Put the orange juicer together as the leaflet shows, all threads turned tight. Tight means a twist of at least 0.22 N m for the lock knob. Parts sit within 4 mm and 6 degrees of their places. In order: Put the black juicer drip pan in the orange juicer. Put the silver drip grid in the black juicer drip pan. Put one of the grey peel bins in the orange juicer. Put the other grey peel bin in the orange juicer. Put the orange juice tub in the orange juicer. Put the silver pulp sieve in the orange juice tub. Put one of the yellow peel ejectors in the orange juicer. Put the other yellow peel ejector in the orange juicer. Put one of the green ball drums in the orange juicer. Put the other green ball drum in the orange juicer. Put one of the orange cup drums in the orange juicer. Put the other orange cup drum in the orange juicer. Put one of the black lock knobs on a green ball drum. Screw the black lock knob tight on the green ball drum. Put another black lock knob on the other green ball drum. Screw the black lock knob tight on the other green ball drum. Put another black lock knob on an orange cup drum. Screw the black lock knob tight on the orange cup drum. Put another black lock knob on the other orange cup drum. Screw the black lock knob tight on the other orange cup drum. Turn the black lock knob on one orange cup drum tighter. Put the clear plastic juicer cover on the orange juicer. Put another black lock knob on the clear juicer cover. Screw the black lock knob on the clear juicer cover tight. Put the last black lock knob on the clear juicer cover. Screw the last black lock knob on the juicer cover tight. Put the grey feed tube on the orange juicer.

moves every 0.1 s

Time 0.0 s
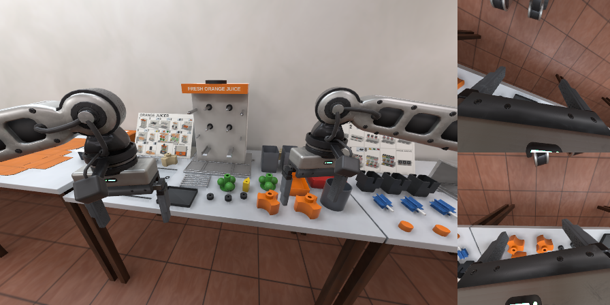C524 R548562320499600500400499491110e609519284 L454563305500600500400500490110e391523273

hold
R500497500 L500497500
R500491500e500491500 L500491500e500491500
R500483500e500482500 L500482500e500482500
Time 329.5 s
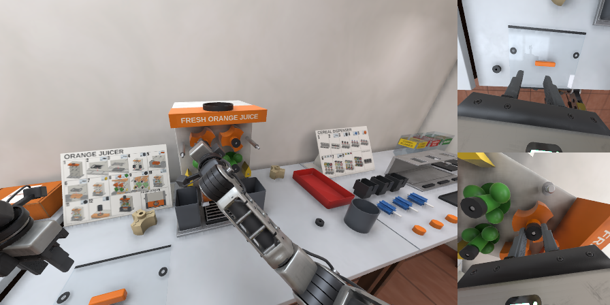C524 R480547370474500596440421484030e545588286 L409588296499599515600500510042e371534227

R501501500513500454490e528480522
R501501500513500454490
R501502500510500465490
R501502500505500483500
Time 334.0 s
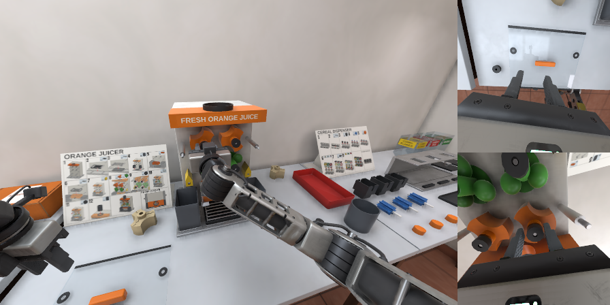C524 R481547370473500596404498473040e557577296 L409588296499599515600500510042e371534227

hold
hold
R500500500500500500460
hold
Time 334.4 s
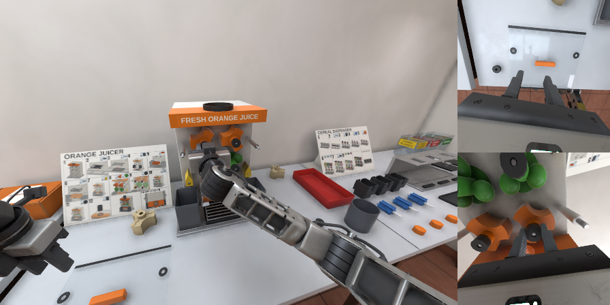C524 R480547370473500596404498473029e557577296 L409588296499599515600500510042e371534227

hold
hold
R502500501497501509500
R501500501493500525500e491511492
R501500501490500536500
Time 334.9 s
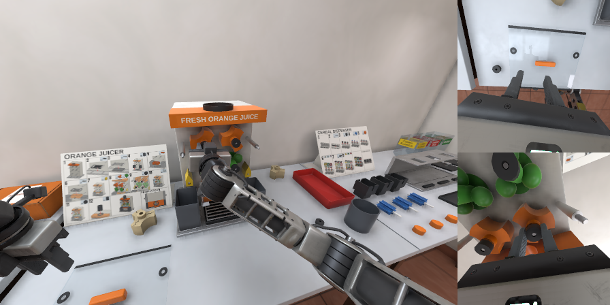C524 R480547370473500596405482473028e555579295 L409588296499599515600500510042e371534227

R502500501488500540500
R502499501488500541500e480518484
R502499501488500541500
R502499501488500541500
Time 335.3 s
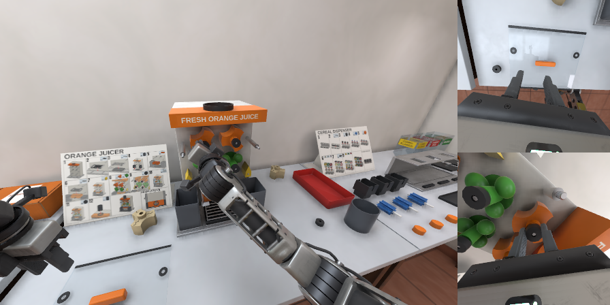C524 R480547370473500596433428481029e547587287 L409588296499599515600500510042e371534227

R502499501488500542500e476513481
R502499501489500538500
R502499501491500531500
R502500501494500521500
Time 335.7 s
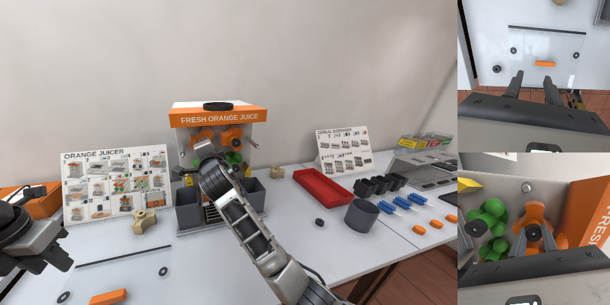C524 R480547370474500596475403493029e538591280 L409587296499599515600500510042e371534227

R502500501497500512500
R501500500
hold
hold
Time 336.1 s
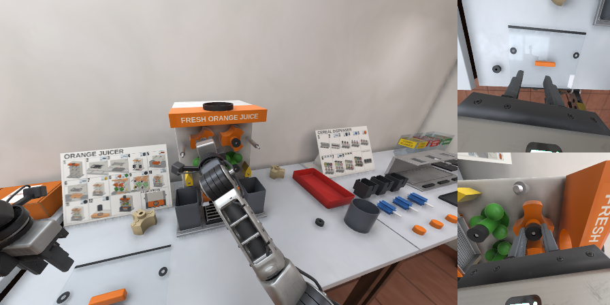C524 R481547370474500596482402495030e536592279 L409587296499599515600500510042e371534227

R501500500499500503512 L500500500500500500496
hold
hold
hold
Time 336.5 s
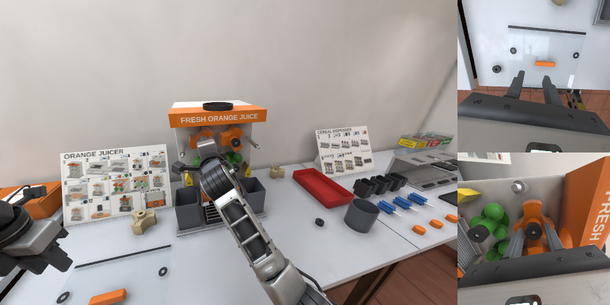C524 R481547370474500596485401496042e536592279 L409587296499599515600500510038e371534227

R501500492 L500500500
R505500479
R515503470498500495500e516512490
R529510468494499485500
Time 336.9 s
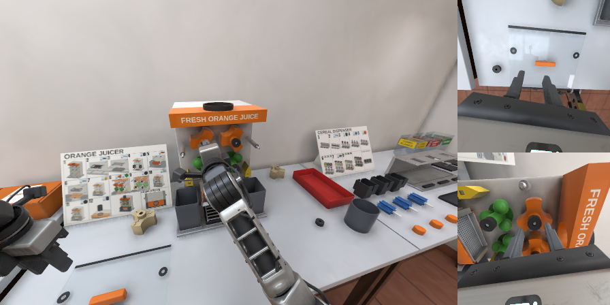C524 R485548361474504596480402498042e539595275 L409588296499599515600499510038e371535227

R539517471491498475500 L502503501499493499500
R544521475489496469500 L505510502498480498500
R547523478488494467500e546495511 L507515502498471497500
R548523479487492467500e547490512 L508515502498468496500
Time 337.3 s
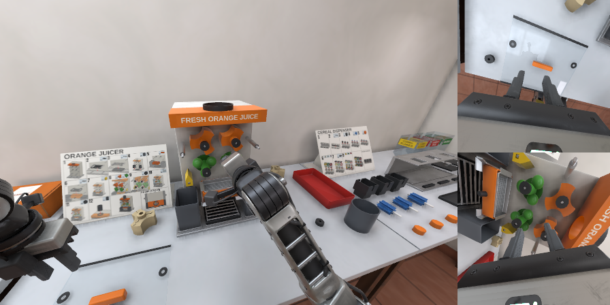C524 R504557350474531592439421509042e556596277 L411592297498599512592497540038e371534230

R548522478486491468500e545488510 L509515502498467496500
R548522478486489469500e545486507 L508515503497467496500
R549522478486486469500 L508515503497468497500
R550521477486484470500e527490500 L508515502498468497500e502499513
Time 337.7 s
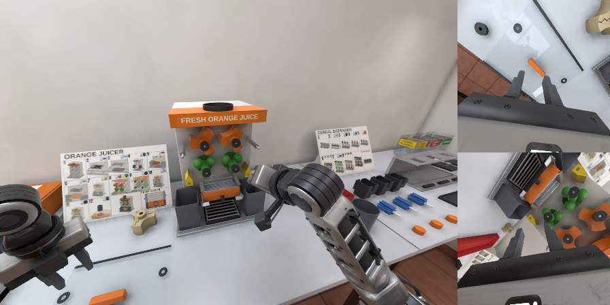C524 R522565341478555581412453508042e576591280 L414598298499600508567495574038e372535236

R549521476485482472500e552478496 L508515502498467497500
R548522476484481474500e573461492 L508515503498467498500
R551520476484480475500e575451484 L509515502497467499500
R550520475484478477500e567450475 L509515502497467498500
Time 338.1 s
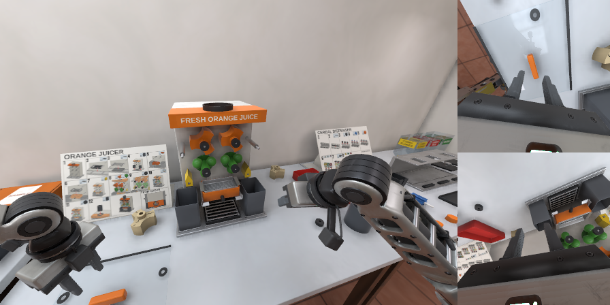C524 R545575330485580558402494484042e601578276 L418605299499600503518497598038e373534242

R550520475483477479500e556452469 L507518502498468498500
R549519475482476481500e542459468 L508522502498469499500
R548518475482475483500e531467468 L506524502498476500500
R547518475483474485500 L503524501499486500500
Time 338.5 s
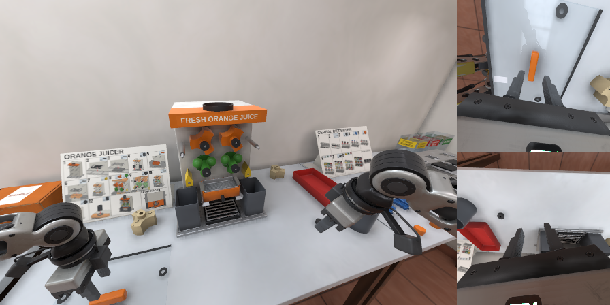C524 R564582320492593535412510453042e621560262 L421614300500600500481500598038e375536248

R541516478484477488500 L501518500500494500500
R532512482487482491500 L501509500500498500500
R520507489492488495500 L500503500
R509503495
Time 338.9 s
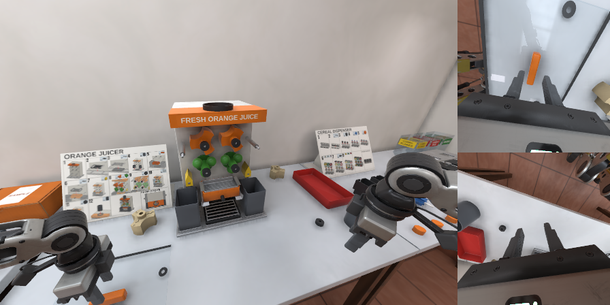C524 R578588313498599515431510428042e627550253 L421619300500600500475500597038e376538250

R502501499499499499500 L500500500
hold
hold
hold
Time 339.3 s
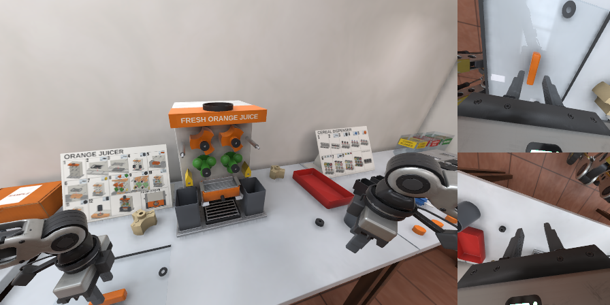C524 R578588313499599515431510428042e627550253 L421619300500600500475500597038e376538250

L500509499
L500518499
L499521499
L500518500
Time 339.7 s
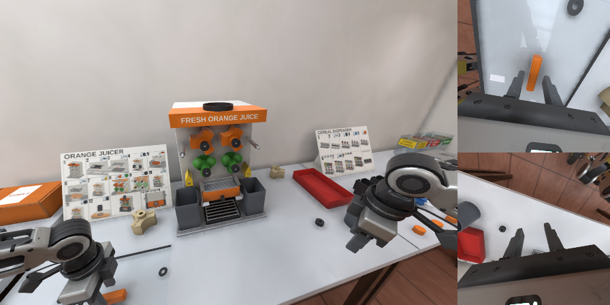C524 R578588313499599515431510428042e627550253 L421625300500600500475500597038e377540251

L500517500
L500515500
L500509500
hold
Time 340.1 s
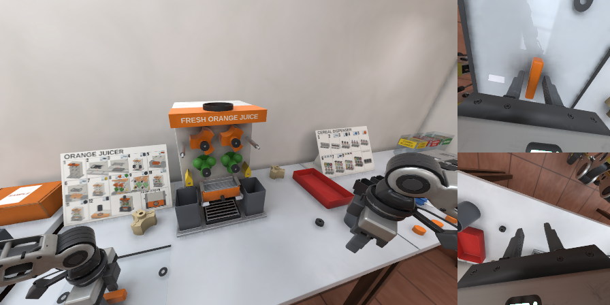C524 R578588313499599515431510428042e627550253 L421631300500600500475500597038e378542253

hold
hold
L500500500500500500462
hold
hold
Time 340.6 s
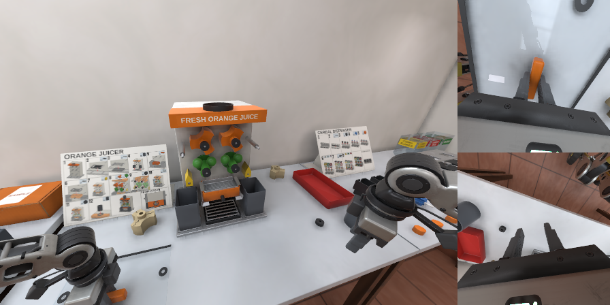C524 R578588313499599515431510428042e627550253 L421631300500600500475500597017e377542253

hold
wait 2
L500484500
L502467501502500500500
L509457506507500501500
